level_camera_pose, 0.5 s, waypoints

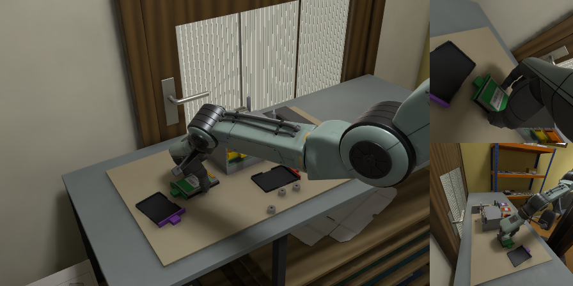R -83 626 832, 18 97 18, -62 -3 78, 38, tips 21 18 148, 19 97 150, 8 54 76, -14 52 68. Base. Camera 654, -3 53 85, 100 6 0
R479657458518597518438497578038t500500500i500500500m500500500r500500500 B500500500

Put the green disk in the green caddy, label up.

R483658456508597523411497545023t499518497i502479498m500499500
